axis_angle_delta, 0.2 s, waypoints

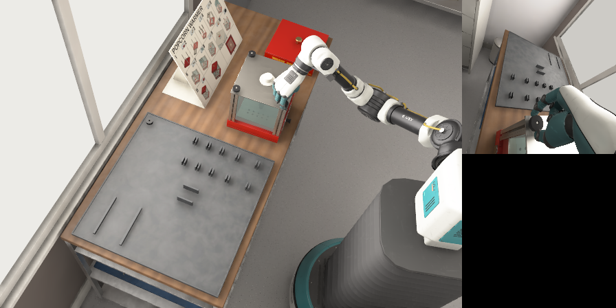R 511 -370 237, 0 0 -100, 66 75 0, 6, tips 3 32 125, 25 61 126, 7 45 70, -10 42 62, -22 41 56. Base. Camera 656 686 1583, 1 -52 -86, -99 -14 8

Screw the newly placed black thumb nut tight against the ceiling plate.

position: 0.0 0.0 0.0; gripper: 0.0; thumb: 1.3 0.7 -0.3; index: -0.7 -0.7 -0.3; middle: 0.0 0.0 0.0; ring: 0.0 0.0 -0.1; little: 0.0 0.0 0.0
base: 0.0 0.0 0.0
